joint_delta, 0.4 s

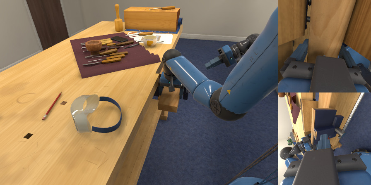R joints 5 4 99 48 -75 13, 558 -94 829, 46 69 -57, -9 -60 -80, 0. L joints -6 14 84 9 -86 -38, 561 126 730, 19 -18 -97, -71 -71 0, 89. Torso joints 618. Camera -47 595 1253, 75 -36 -56, -45 -89 -3

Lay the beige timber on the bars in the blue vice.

R529444426618643472501 L500499500501503499490
